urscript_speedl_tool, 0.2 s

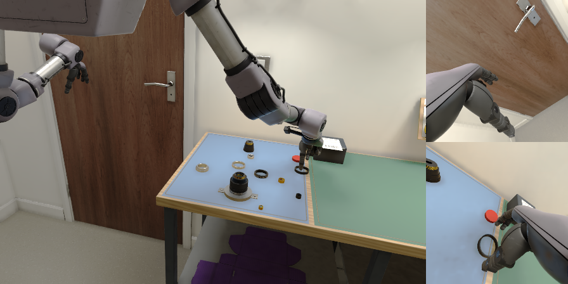R 371 502 998, 0 100 0, 41 0 91, 82, tips 15 -2 124, 25 95 125, 5 95 126, -11 40 66, -27 38 59. L -545 292 1187, -25 94 24, -23 18 -96, 96, tips 15 12 123, 26 -105 124, 5 -106 125, -16 -106 122, -40 -102 103. Base. Camera 544, 2 40 92, 100 -5 0

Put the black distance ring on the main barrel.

speedl(in_tool([0.007, 0.001, 0.040, 0.00, 0.00, 0.00]), a=5) # right
rq_move(60) # right
set_thumb([0.000, 0.025, 0.000]) # right
set_index([-0.004, -0.026, 0.000]) # right
set_middle([0.000, -0.021, 0.000]) # right
set_ring([0.000, 0.000, 0.000]) # right
set_little([0.000, 0.000, 0.000]) # right
speedl(in_tool([0.000, 0.000, 0.000, 0.00, 0.00, 0.00]), a=5) # left
rq_move(0) # left
set_thumb([0.000, 0.000, 0.000]) # left
set_index([0.000, 0.000, 0.000]) # left
set_middle([0.000, 0.000, 0.000]) # left
set_ring([0.000, 0.000, 0.000]) # left
set_little([0.000, 0.000, 0.000]) # left
set_base([0.000, 0.000, 0.00])
